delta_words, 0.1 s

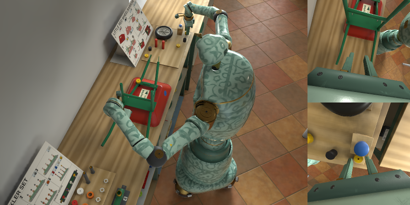R 252 1533 1797, 0 100 0, -15 0 99, 36. L -152 1305 878, 13 91 40, 95 0 -31, 30. Base. Camera 2391, 0 80 59, 100 0 0

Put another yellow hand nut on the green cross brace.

R down 13 L right 0 B500500500
